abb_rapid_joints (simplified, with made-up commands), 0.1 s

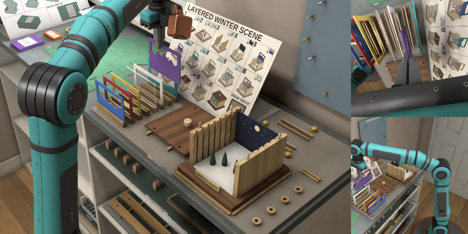R joints -44 7 79 0 94 117, 537 460 225, 0 0 -100, 96 28 0, 2. Base. Camera 61 -754 875, 33 74 -58, 91 -40 -1
MoveAbsJ [-43.8,6.8,78.8,0.3,94.2,117.3], v10, fine, tool0;
g_MoveTo 1.8;
Set_base [0.0,0.0,0.0];

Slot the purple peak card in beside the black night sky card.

MoveAbsJ [-38.6,4.2,79.8,0.1,96.0,112.1], v400, fine, tool0;
g_MoveTo 0.0;
Set_base [0.1,0.0,0.0];
